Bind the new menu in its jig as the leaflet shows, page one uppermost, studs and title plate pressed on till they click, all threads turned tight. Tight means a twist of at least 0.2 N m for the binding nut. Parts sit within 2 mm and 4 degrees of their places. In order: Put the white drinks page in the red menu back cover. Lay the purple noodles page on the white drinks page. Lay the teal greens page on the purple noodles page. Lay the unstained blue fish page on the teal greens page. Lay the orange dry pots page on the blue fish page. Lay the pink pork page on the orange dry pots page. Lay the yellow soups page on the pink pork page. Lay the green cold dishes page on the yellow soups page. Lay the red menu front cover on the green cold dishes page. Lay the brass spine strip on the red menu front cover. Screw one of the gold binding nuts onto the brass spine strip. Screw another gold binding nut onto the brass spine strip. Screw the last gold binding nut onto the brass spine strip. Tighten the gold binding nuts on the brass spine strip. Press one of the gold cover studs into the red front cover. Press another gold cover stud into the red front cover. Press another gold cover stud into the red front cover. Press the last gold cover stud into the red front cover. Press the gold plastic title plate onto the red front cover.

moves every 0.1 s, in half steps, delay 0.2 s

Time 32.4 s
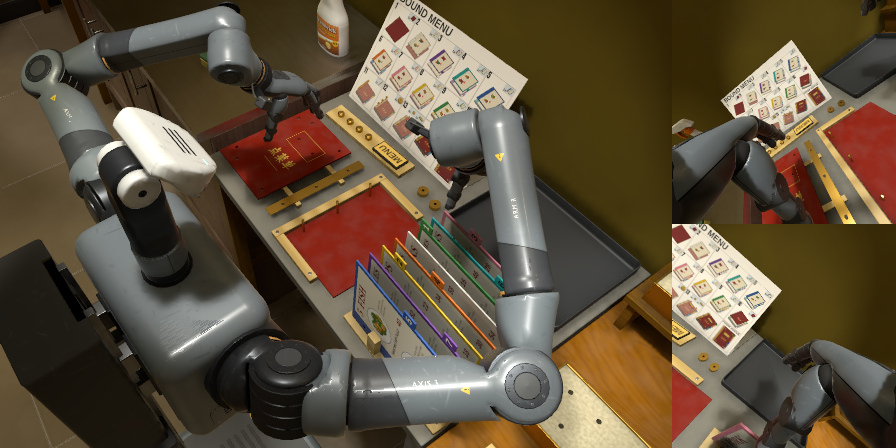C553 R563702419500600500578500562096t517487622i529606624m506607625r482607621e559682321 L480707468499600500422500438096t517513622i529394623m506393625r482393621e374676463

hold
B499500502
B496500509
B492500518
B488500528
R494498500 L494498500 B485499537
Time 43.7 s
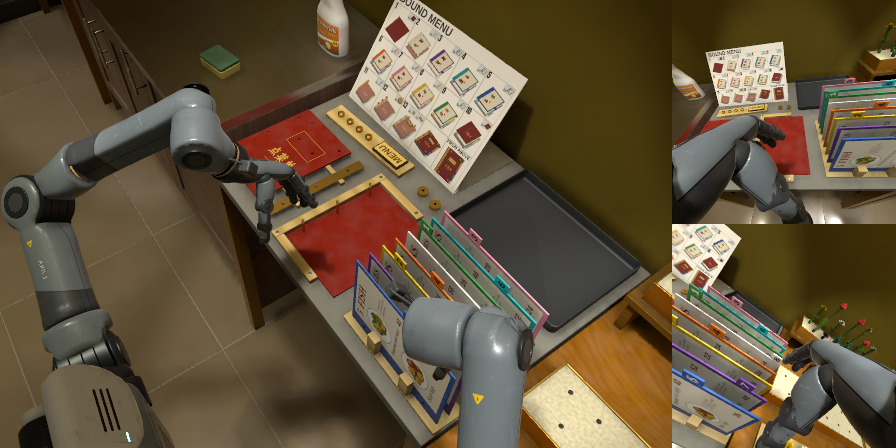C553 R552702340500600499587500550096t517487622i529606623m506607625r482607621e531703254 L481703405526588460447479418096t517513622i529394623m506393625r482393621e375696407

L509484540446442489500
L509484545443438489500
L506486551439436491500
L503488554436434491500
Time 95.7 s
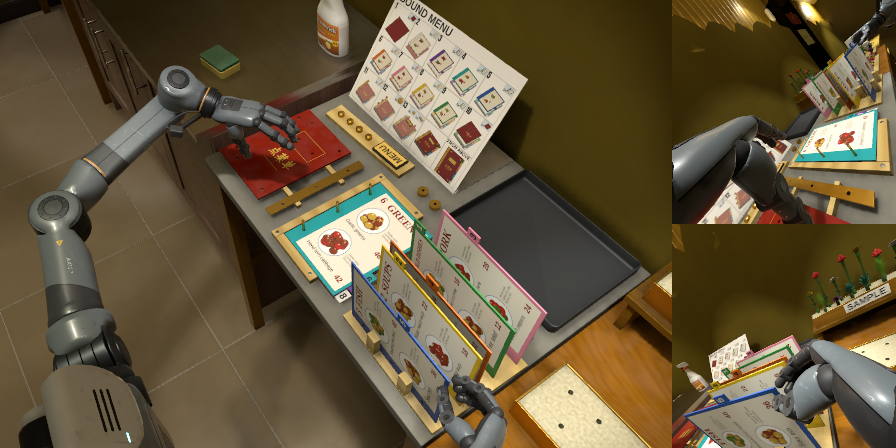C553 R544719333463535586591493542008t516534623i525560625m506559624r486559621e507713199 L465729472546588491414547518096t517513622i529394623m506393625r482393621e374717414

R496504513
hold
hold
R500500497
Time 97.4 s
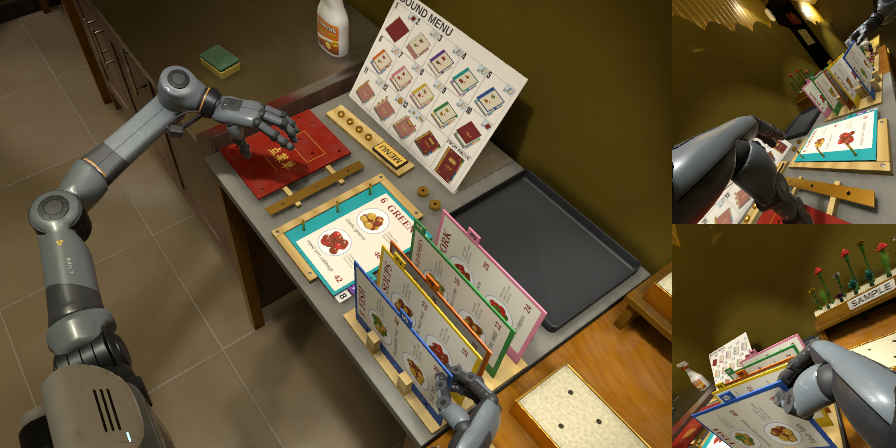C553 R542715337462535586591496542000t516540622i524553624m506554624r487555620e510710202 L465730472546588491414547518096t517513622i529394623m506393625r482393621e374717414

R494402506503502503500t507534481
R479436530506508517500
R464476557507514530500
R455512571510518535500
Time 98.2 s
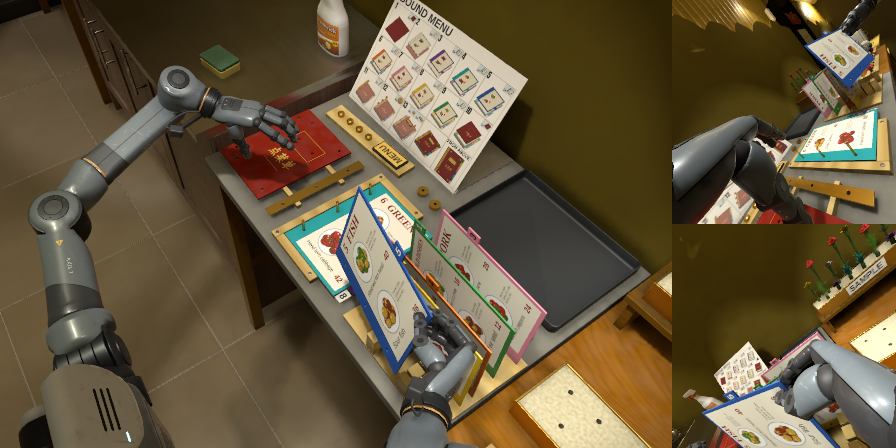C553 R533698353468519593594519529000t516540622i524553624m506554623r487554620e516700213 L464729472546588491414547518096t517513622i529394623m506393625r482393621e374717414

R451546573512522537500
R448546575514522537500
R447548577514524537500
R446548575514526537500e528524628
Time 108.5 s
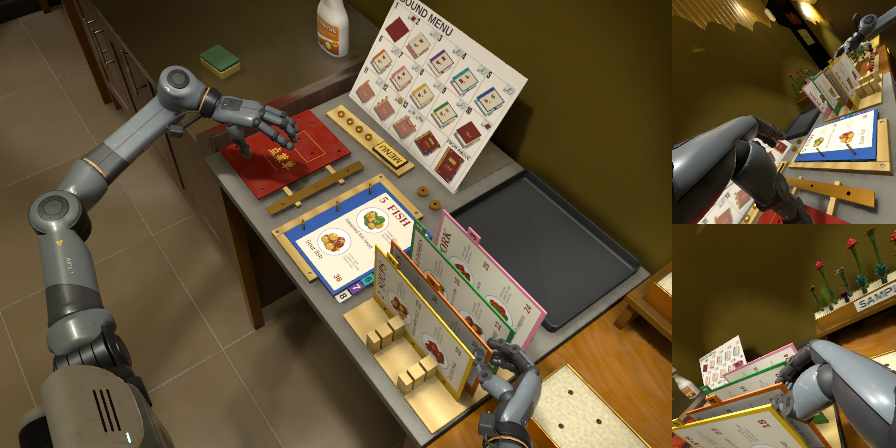C553 R560720349462535586591495542008t517535623i525560624m506559625r486560621e524724217 L465729472546588491414547518096t517513622i529394623m506393625r482393621e374717414

R499498499500500500500
Rt500498500
R500500500
Rt500503500i500498500m500497500r500498500
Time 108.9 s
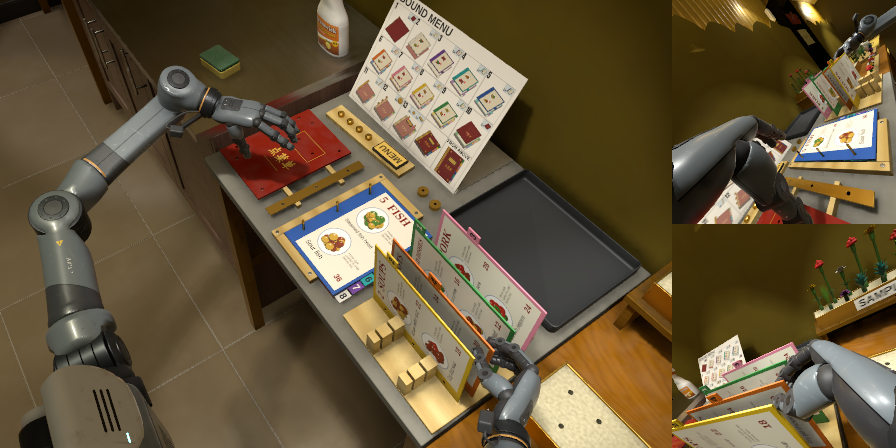C553 R560720349462535586591496542008t517535624i525560624m506559625r486560621e524724218 L465729472546588491414547518096t517513622i529394623m506393625r482393621e374717414

Rt500505500i500496500m500495500r500495500
Rt500505500m500494500
Rt500505500i500496500m500495500r500495500
Rt500500499i500496500m500500499r500500499
Rt500500499i500496500r500501500
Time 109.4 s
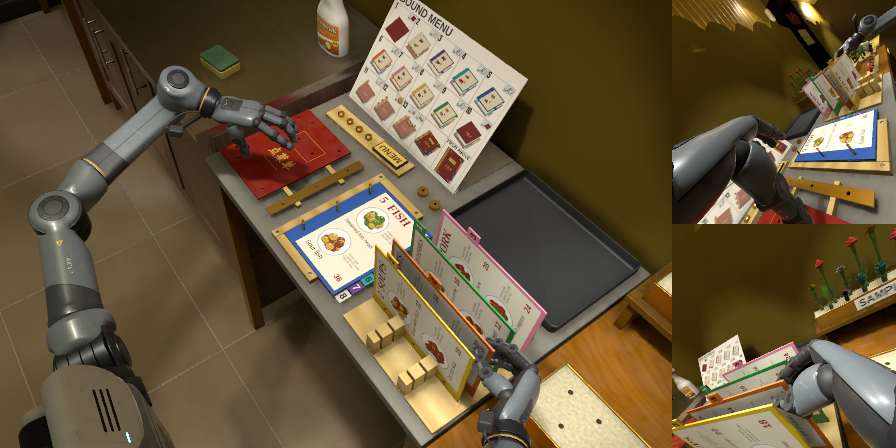C553 R560720349462535586591496542001t517538624i524557624m506555625r487556621e524724218 L464729472547588491414547518096t517513622i529394623m506393625r482393621e374717414

R500498500t501511497i500497499m500495498r500499499
R500482500t503527490i499490495m500490497r500498499
R500460500t506539480i499482490m500487494r500496498
R499430499t507540477i498479489m500486492r500495498e501466507
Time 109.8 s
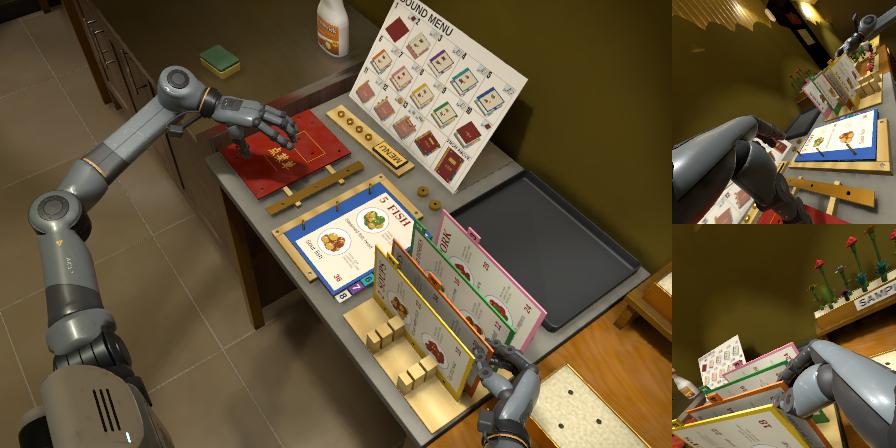C553 R560720349462535586591496542000t517538624i524554625m506555624r487556621e524724218 L464729472547588491414547518096t517513622i529394623m506393625r482393621e374717414

R499408499e503458511
R499394499501500501500t507538478r500496499e506460520
R499388499m500485492e504456521
R500386497m500486493
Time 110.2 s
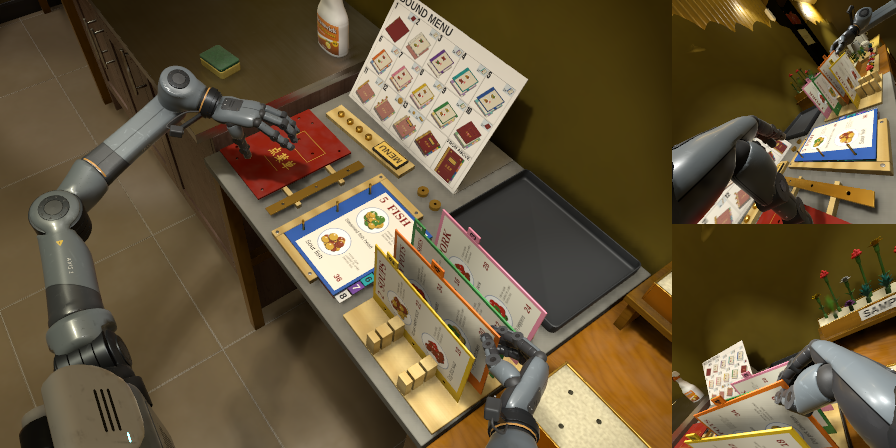C553 R560707349462536585591496542000t516541623i524554624m506554625r487555620e525718219 L465729472546588491414547518096t517513622i529394623m506393625r482393621e374717414

R500384497
R499386499
R497390503501500501500
R483402520504504510500
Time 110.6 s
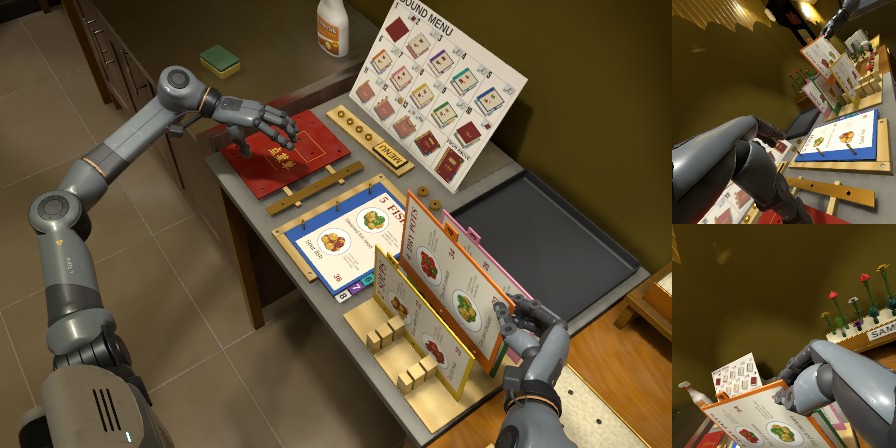C553 R561686349462535585591496542000t516541623i524554624m506554625r487554620e526709225 L465729472546588491414547518096t517513622i529394623m506393625r482393621e374717414

R469420540506510520500
R453454565509518531500
R441486583510522538500
R434502590513522541500
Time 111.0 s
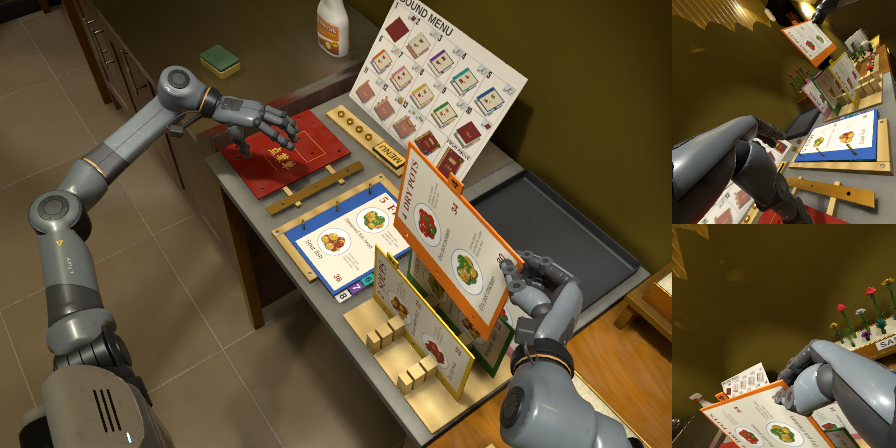C553 R559663352462532587592501540000t516541623i524554624m506554625r487554620e527699235 L465729472546588491414547518096t517513622i529394623m506393625r482393621e374717414

R433504588513524541500e485450544
R434504587515524542500e479444553
R434502587515524542500
R434508587516526541500t508538478m500485492
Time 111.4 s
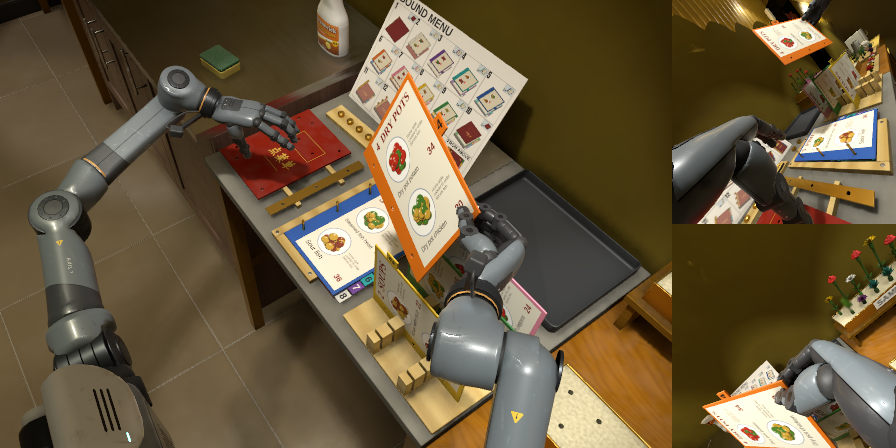C553 R545660373471514595593527525000t516541623i524554624m506554625r487554620e524689244 L465730472546588491414547518096t517513622i529394623m506393625r482393621e374717414

R434518581514526539500
R438544563516526538500
R444572543514526537500
R451592524514526534500
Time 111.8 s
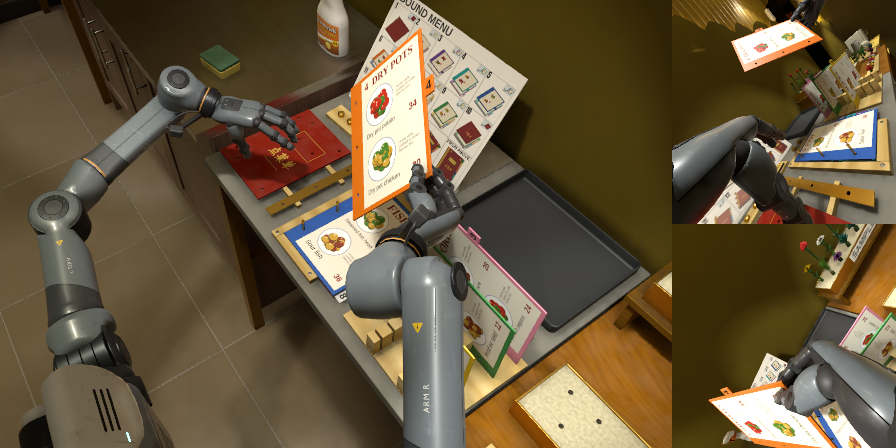C553 R531661391487497599585552513000t516541623i524554624m506553625r487553620e519679258 L464730472546588491414547518096t517513622i529394623m506393625r482393621e374717414

R456602516513524532500
R456604513513524532500
R458604515513526532500
R455604515513526530500
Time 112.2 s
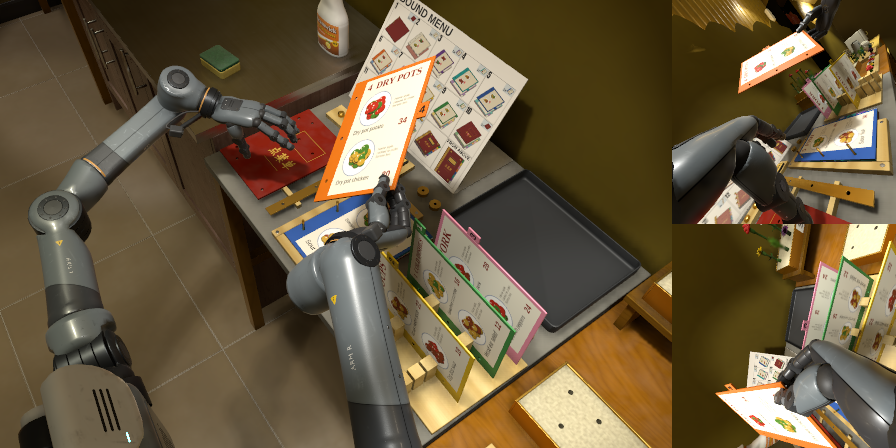C553 R520679398508486599571570505000t516541623i524554624m506553624r487553620e515676267 L464729472546588491414547518096t517513622i529394623m506393625r482393621e374717414

R455604515510526530500e484512565
R456604513512526531500e481518571
R456602516512526531500e481526574
R456602516510526530500
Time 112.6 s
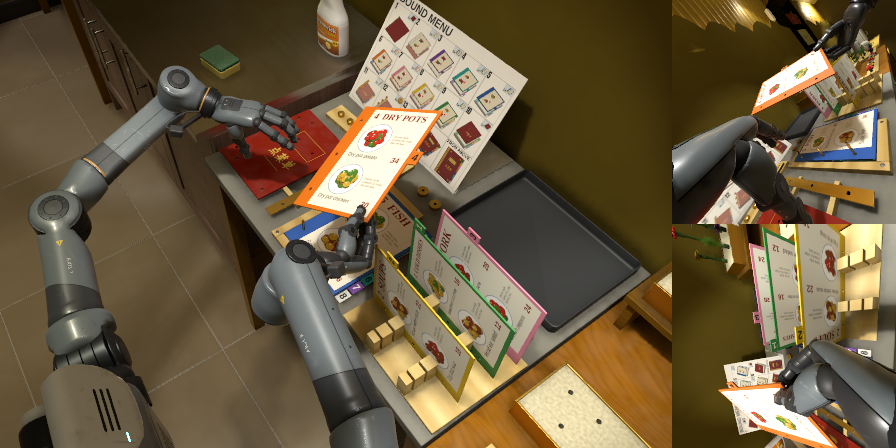C553 R511702401530481594554584500000t516541624i524554624m506553624r487553620e513678279 L464730472546588491414547518096t517513622i529394623m506393625r482393621e374717414

R458602515509526528500
R463596512507524527500
R470588510507520521500
R483566506504510513500
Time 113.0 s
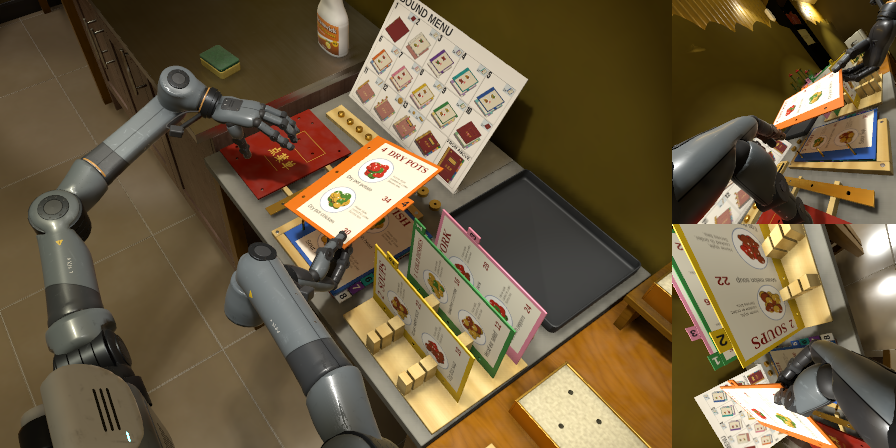C553 R502724404551484584534594498000t516541624i524554624m506553624r487553620e508685295 L464730472546588491414547518096t517513622i529394623m506393625r482393621e374717414

R493544501
R499522499500500500500
hold
hold
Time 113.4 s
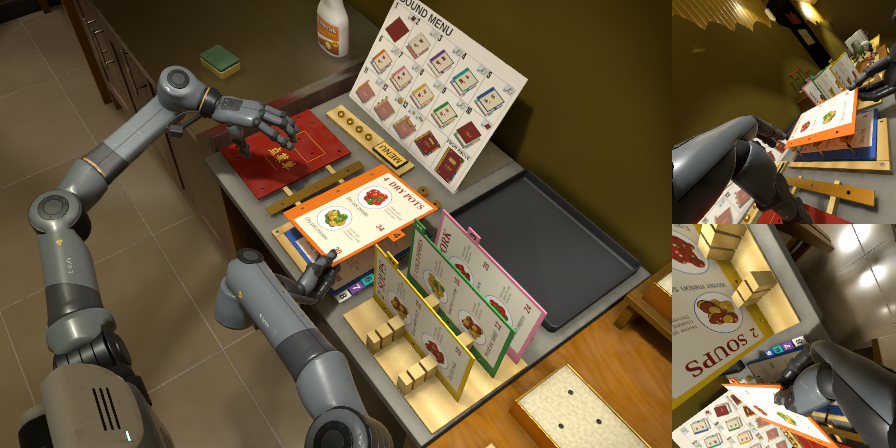C553 R499739405560487579523597498000t516540624i524554624m506553624r487553620e506692303 L464730472546588491414547517096t517513622i529394623m506393625r482393621e374717414

hold
hold
R501510499501500499500
R501522499503498497500
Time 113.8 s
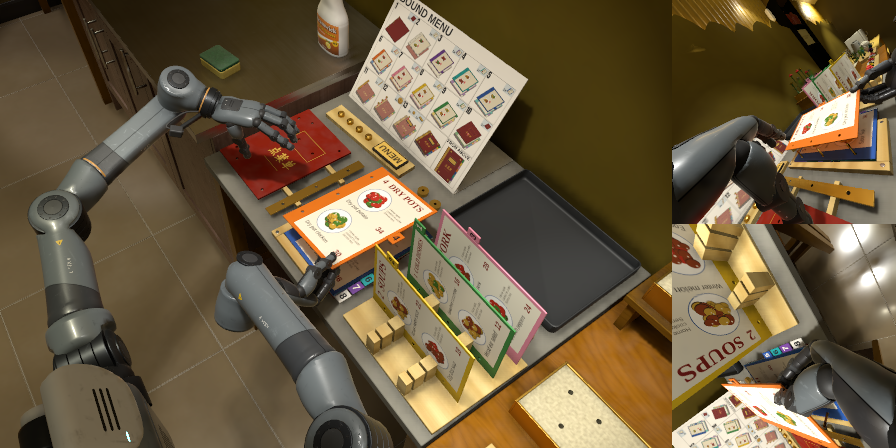C553 R498740405560488579523597497000t516540624i524554624m506553624r487553620e506693303 L464730472547588491414547518096t517513622i529394623m506393625r482393621e374717414

R501528499504498496500
R503524500
R501518499t509539478m500485492r500499500
R503508497
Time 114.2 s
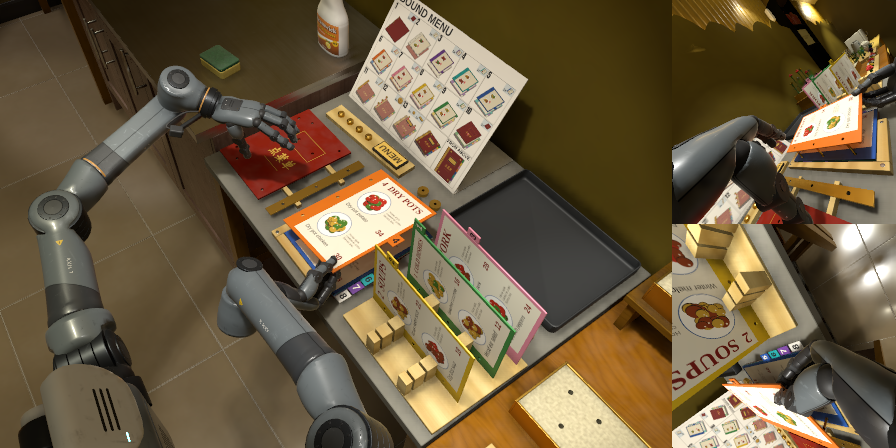C553 R499744405560486579525597499000t516540624i524554624m506553624r487553620e506694304 L464730472547588491414547518096t517513622i529394623m506393625r482393621e374717414

R501504499
R500504503
R496506501
R496506499
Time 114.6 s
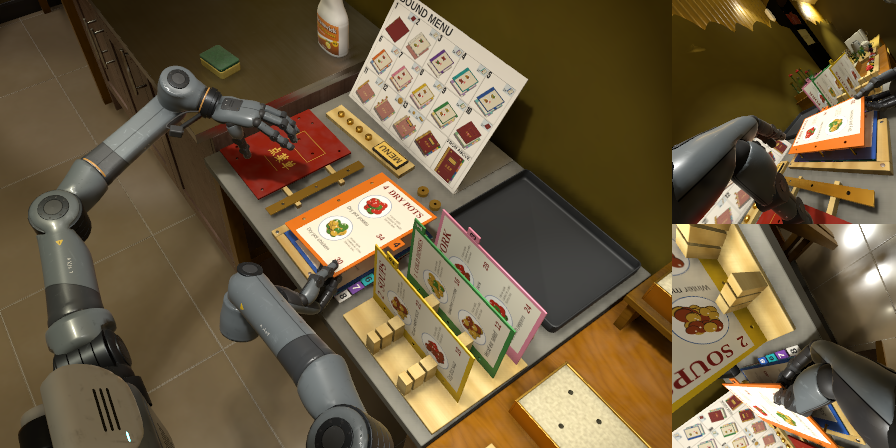C553 R499747405560485579525597499000t517540624i524554624m506553624r487553620e506696305 L464729472546588491414547518096t517513622i529394623m506393625r482393621e374717414

R500506497
R501506499
R503504500497500500500
R500502500492500503500
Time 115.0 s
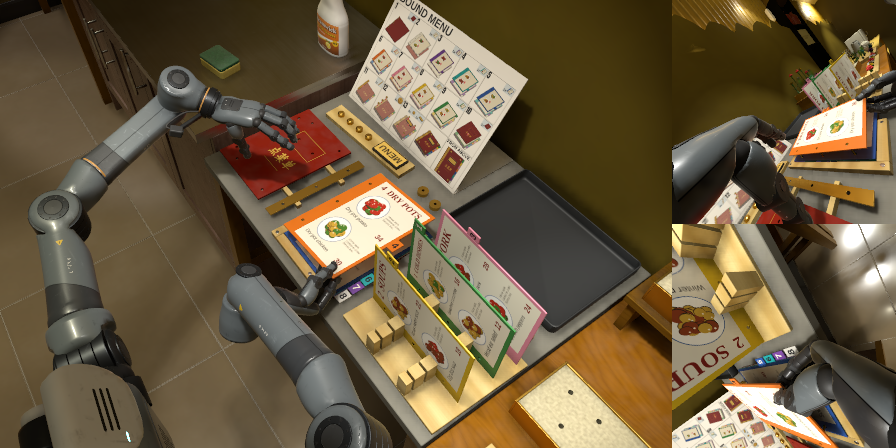C553 R499748405560485579525597499000t517540624i524554624m506553624r487553620e506696305 L464730472547588491414547518096t517513622i529394623m506393625r482393621e374717414

R499500501489502506500
R499500501487502507500e494496503
R500502500486502506500
R501502501486504506500
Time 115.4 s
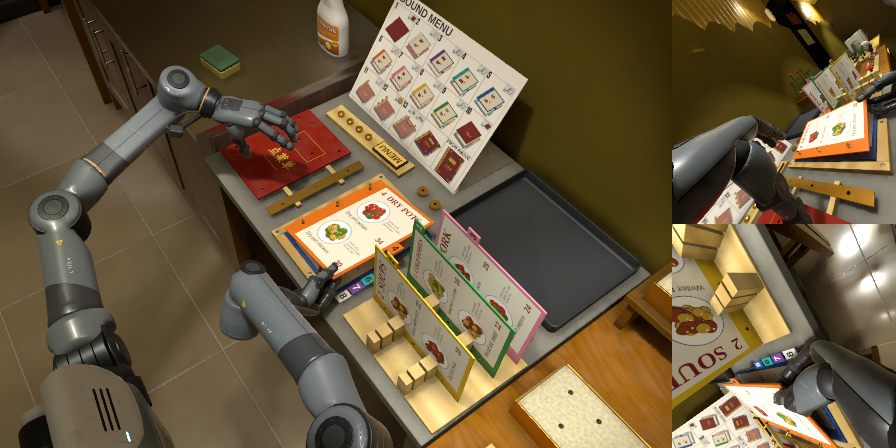C553 R499749405560491579523597494000t517540624i524554624m506553624r487552620e506697305 L464730472546588491414547518096t517513622i529394623m506393625r482393621e374717414

R500502500483504509500
R500504500482504510500
R500504500480504511500
R499506501479506513500
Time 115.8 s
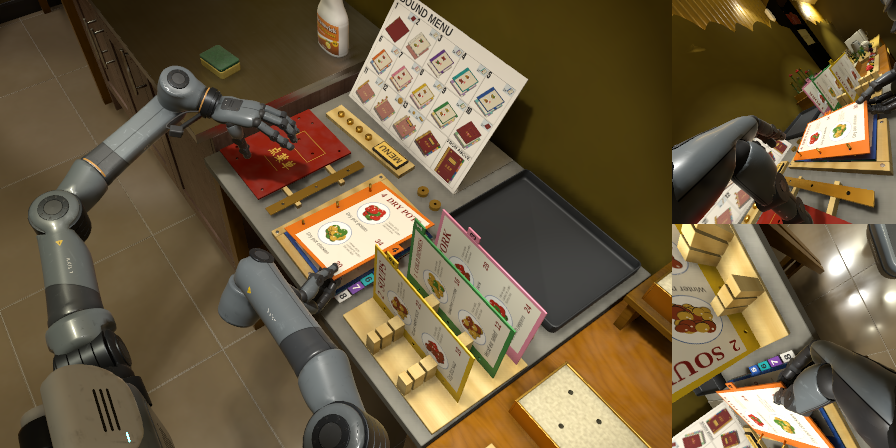C553 R499750405562504578518597481000t517540624i524554624m506553624r487552620e505697306 L464729472547588491414547518096t517513622i529394623m506393625r482393621e374717414

R501506501479506513500
R500506503482504513500t507538478i498478488m500485491
R500504500486504509500
R500502500489504506500
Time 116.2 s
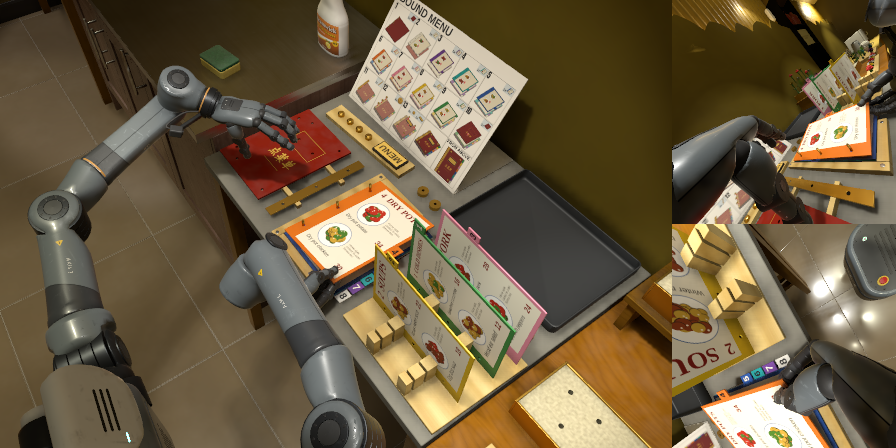C553 R499752405564521574508594466000t517541624i524555625m506553624r487552620e504699308 L464729472547588491414547518096t517513622i529394623m506393625r482393621e374717414

hold
hold
Rt506536479i498475487
R500500500499500501500
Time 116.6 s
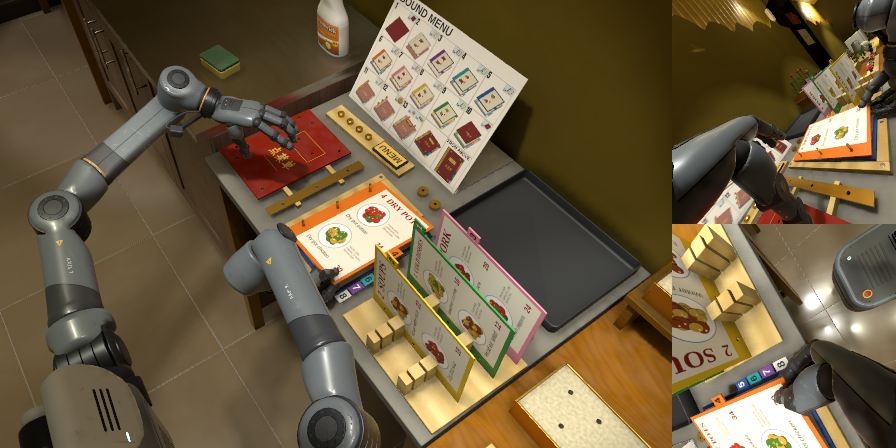C553 R499753405564531570502591458000t518542623i524556625m506553624r487552620e503701310 L464730472546588491414547518096t517513622i529394623m506393625r482393621e374717414

R500500500
hold
hold
Rt503520492i499487495m500492496
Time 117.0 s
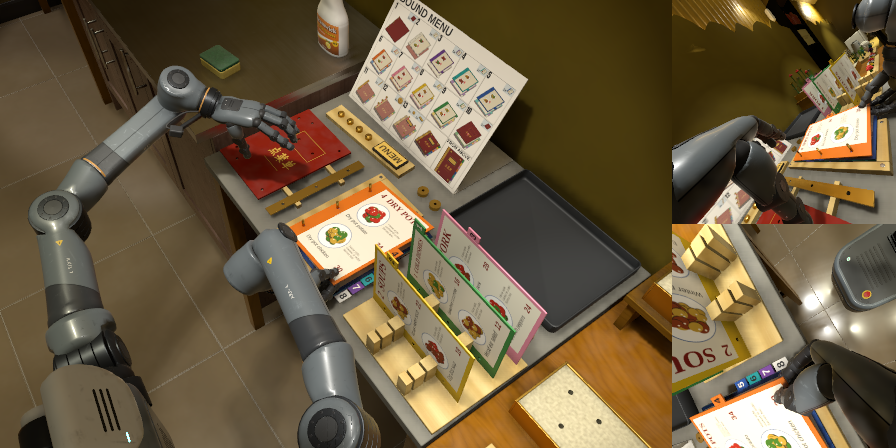C553 R499753405564531570502591458000t517542623i524556625m506553624r487552620e503701310 L464729472546588491414547518096t517513622i529394623m506393625r482393621e374717414

Rt500499500i500499500m500499500
Ri500501500m500501500r500501500
R500500497t500499500i500501500m500501500r500502500
R493500482t500499499i500502499m500502499r500503500
R483498463t500498499i500502499m500503499r500503500
R474490446t500495500i500503500m500505500r500504500
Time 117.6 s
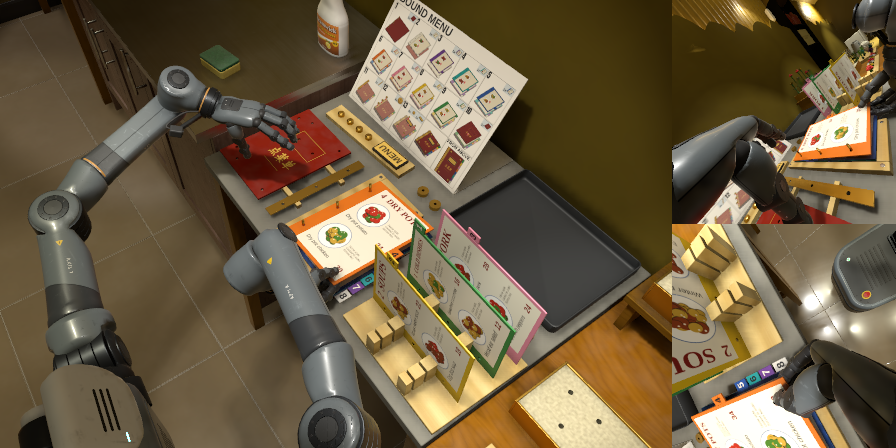C553 R499753405564531570502591458001t518539624i525559625m506555625r487554620e503701310 L464730472547588491414547518096t517513622i529394623m506393625r482393621e374717414

R474482435500500497500i500503499r500504501
R497464429498492490500i500502500
R525446429496482484500t499499500i500499500
R549436433494476477500i500497500
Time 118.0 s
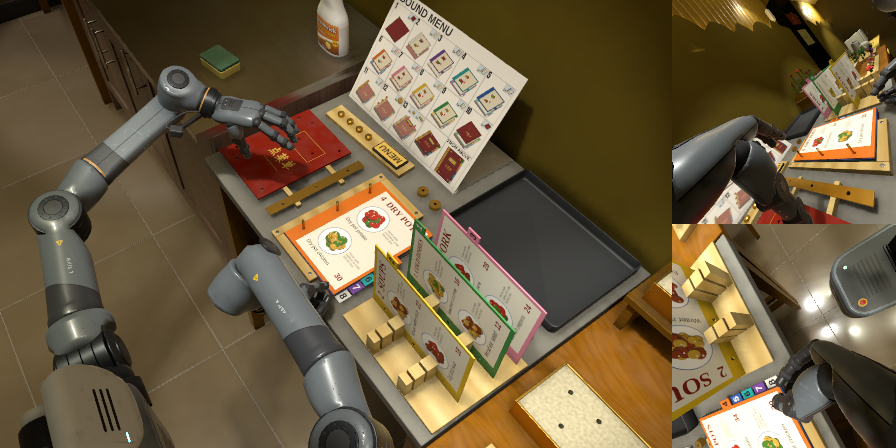C553 R494751395564530570503591458009t517535623i525562625m506559625r486558620e507697305 L464729472547588491414547518096t517513622i529394623m506393625r482393621e374717414

R563436439494472472500m500499500
R569436441494470472500
R569436441494470472500
R567436440494470472500
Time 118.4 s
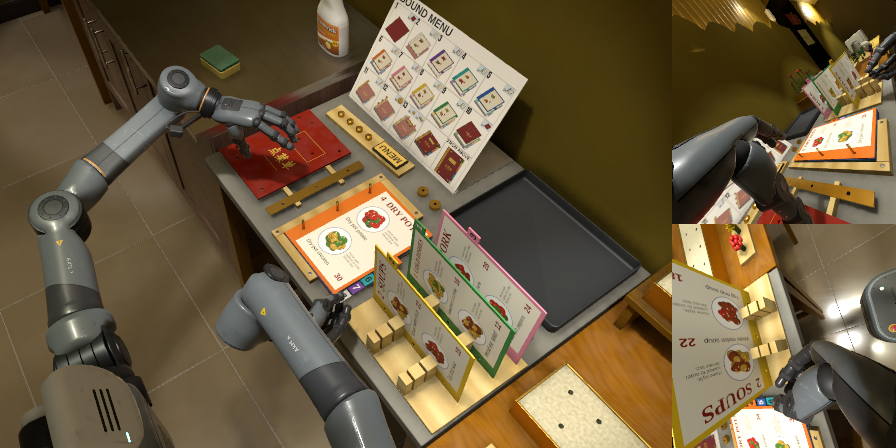C553 R504736379553522582528586458009t517534623i525560624m506559625r486559621e516687287 L464729472547588491414547518096t517513622i529394623m506393625r482393621e374717414

R566436441493470470500
R567436443493470470500
R569436444494470472500e496500370
R567436443496470473500
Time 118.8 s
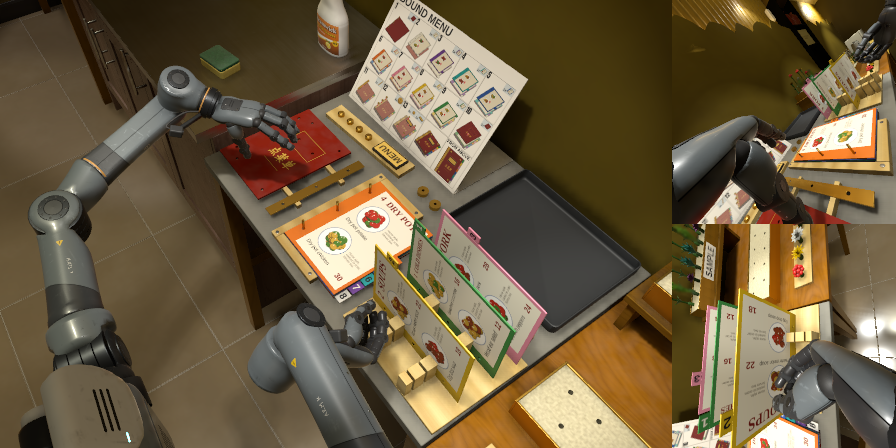C553 R519722367537516592555575464008t517534623i525560624m506559625r486559621e522683261 L464729472547588491414547518096t517513622i529394623m506393625r482393621e374717414

R567434443495470470500
R569434441495470470500
R567436443494468472500
R570438446494468472500
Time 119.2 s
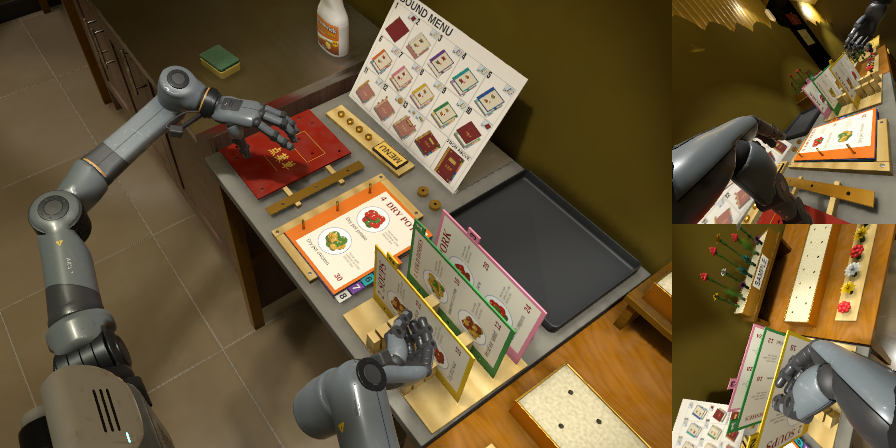C553 R533708355519514597577560477008t517534623i525560624m506559625r486559621e519685233 L464729472547588491414547518096t517513622i529394623m506393625r482393621e374717414

R575444453494466469500
R585468471495464468500
R595498492494464466500
R599526513494468469500e527530515
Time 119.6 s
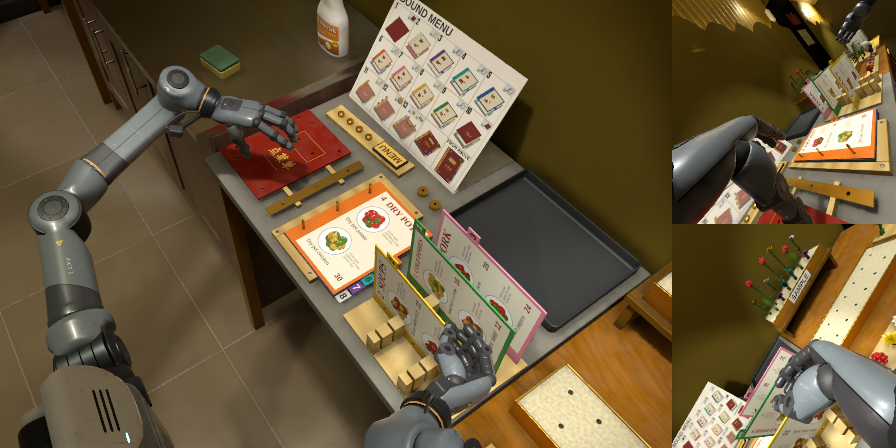C553 R548696344498517599591541495008t517534623i525560624m506559625r486559621e513692214 L464729472547588491414547518096t517513622i529394623m506393625r482393621e374717414

R598544526495470470500
R594552533495470470500
R594554533496470473500
R591554533496470473500
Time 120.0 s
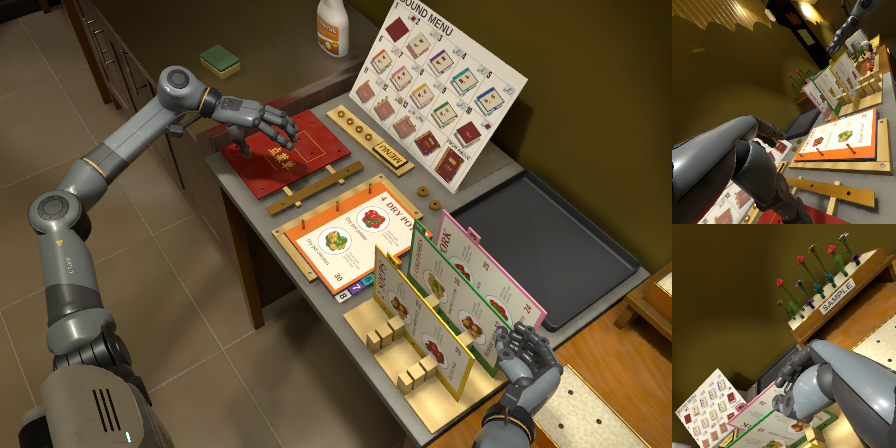C553 R568702347478524595597520517008t517534623i525560624m506559625r486559621e518700216 L464729472547588491414547518096t517513622i529394623m506393625r482393621e374717414

R585552533497472475500
R567542529497478480500
R545530519498484484500
R521514510
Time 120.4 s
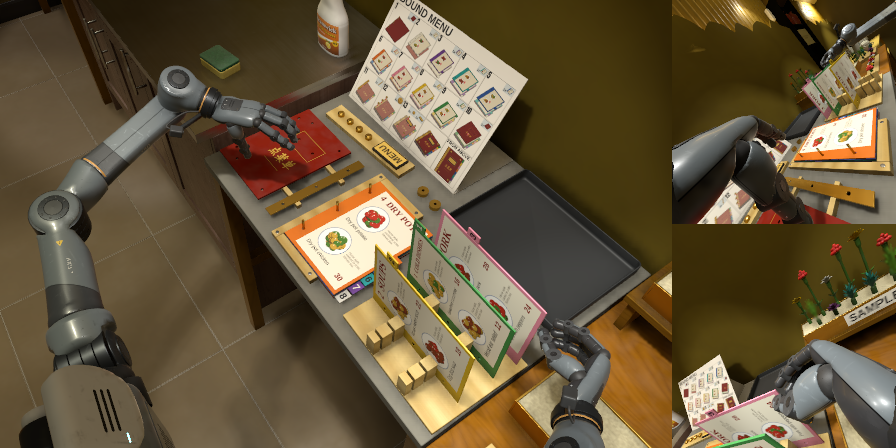C553 R587713353464533587593503537008t517534623i525560624m506559625r486559621e530718231 L465729472546588492414547518096t517513622i529394623m506393625r482393621e374717414

R504506504
R499500501
R499500501500500500500
hold
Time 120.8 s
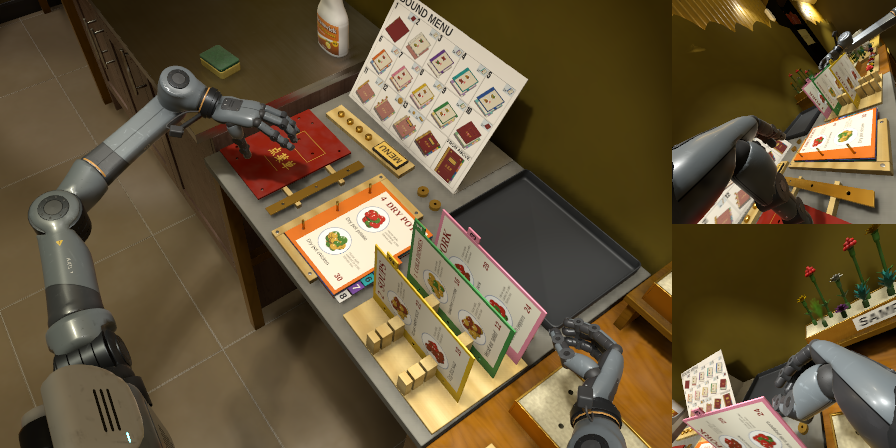C553 R591716355461535585591498542008t517534623i525560624m506559625r486559621e532724239 L464729472546588491414547518096t517513622i529394623m506393625r482393621e374717414

hold
hold
R493504510
R486508520
R482512527
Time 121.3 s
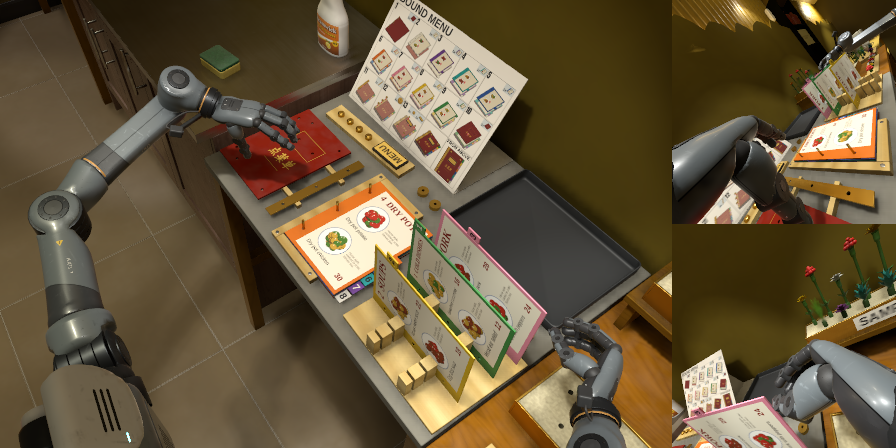C553 R591716355461535585591498542008t517534623i525560624m506559625r486559621e532724239 L465729472546588491414547518096t517513622i529394623m506393625r482393621e374717414

R480512528
R480512526
R483510523500500497500
R485510519501500496500
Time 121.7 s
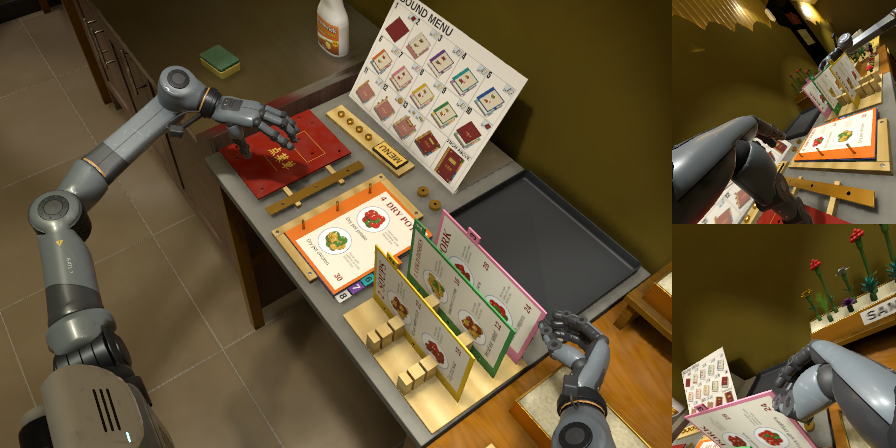C553 R587718361461535585591498542008t517534623i525560624m506559625r486559621e532725240 L465729472546588491414547518096t517513622i529394623m506393625r482393621e374717414

R485508516503500497500
R489504509501500499500
hold
hold
